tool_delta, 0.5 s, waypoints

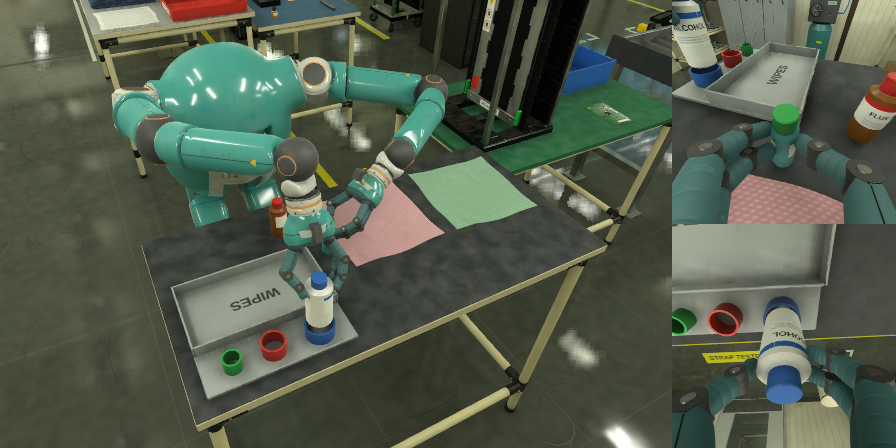R -25 656 588, 15 94 -30, 89 0 45, 42, tips 0 -31 145, 12 28 147, -12 28 147. L 2 735 835, -66 47 -59, -67 1 74, 18, tips 0 18 145, 12 -19 147, -12 -15 146. Base. Camera 798, 1 66 76, 100 -1 0

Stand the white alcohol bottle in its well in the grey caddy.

R498499509500499500486t500519494i500484496m500484496 L500500500500500500485t500483493i500516494m500512495 B500500500
